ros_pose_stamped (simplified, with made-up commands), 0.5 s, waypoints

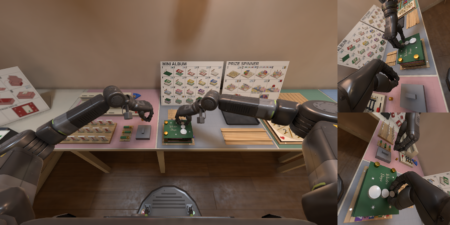R 468 -78 78, 0 0 -100, 37 93 0, 17, tips 15 29 125, 24 62 125, 6 60 126, -10 40 66, -22 39 60. L 464 116 115, 0 0 -100, -50 87 0, 0, tips 15 -42 124, 24 -51 125, 6 -50 125, -10 -41 60, -22 -41 55. Base. Head 0 47. Camera 85 0 601, 66 0 -75, 0 -100 0
right_pose: {position: {x: 0.4675, y: -0.0784, z: 0.0778}, orientation: {x: -0.187, y: -0.982, z: 0.002, w: 0.000}}
right_gripper: {position: 0.0167}
right_thumb: {thumb_x: 0.0150, thumb_y: 0.0294, thumb_z: 0.1246}
right_index: {index_x: 0.0237, index_y: 0.0620, index_z: 0.1251}
right_middle: {middle_x: 0.0060, middle_y: 0.0602, middle_z: 0.1256}
right_ring: {ring_x: -0.0100, ring_y: 0.0404, ring_z: 0.0660}
right_little: {little_x: -0.0216, little_y: 0.0388, little_z: 0.0597}
left_pose: {position: {x: 0.4643, y: 0.1165, z: 0.1149}, orientation: {x: 0.257, y: -0.966, z: 0.002, w: 0.001}}
left_gripper: {position: 0.0000}
left_thumb: {thumb_x: 0.0149, thumb_y: -0.0420, thumb_z: 0.1242}
left_index: {index_x: 0.0239, index_y: -0.0505, index_z: 0.1253}
left_middle: {middle_x: 0.0062, middle_y: -0.0503, middle_z: 0.1251}
left_ring: {ring_x: -0.0103, ring_y: -0.0413, ring_z: 0.0604}
left_little: {little_x: -0.0217, little_y: -0.0406, little_z: 0.0550}
base: {forward: 0.0000, left: 0.0000, turn_left: 0.000}
head: {pan: 0.002, tilt: 0.820}

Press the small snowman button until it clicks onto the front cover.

right_pose: {position: {x: 0.4676, y: -0.0782, z: 0.0778}, orientation: {x: -0.187, y: -0.982, z: 0.002, w: 0.000}}
right_gripper: {position: 0.0120}
right_thumb: {thumb_x: 0.0150, thumb_y: 0.0284, thumb_z: 0.1245}
right_index: {index_x: 0.0238, index_y: 0.0518, index_z: 0.1251}
right_middle: {middle_x: 0.0060, middle_y: 0.0587, middle_z: 0.1258}
right_ring: {ring_x: -0.0100, ring_y: 0.0405, ring_z: 0.0660}
right_little: {little_x: -0.0214, little_y: 0.0388, little_z: 0.0597}
left_pose: {position: {x: 0.4645, y: 0.1168, z: 0.1147}, orientation: {x: 0.257, y: -0.966, z: 0.002, w: 0.001}}
left_thumb: {thumb_x: 0.0151, thumb_y: -0.0453, thumb_z: 0.1230}
left_index: {index_x: 0.0235, index_y: -0.0488, index_z: 0.1245}
left_middle: {middle_x: 0.0060, middle_y: -0.0483, middle_z: 0.1241}
left_ring: {ring_x: -0.0105, ring_y: -0.0415, ring_z: 0.0601}
left_little: {little_x: -0.0213, little_y: -0.0406, little_z: 0.0552}
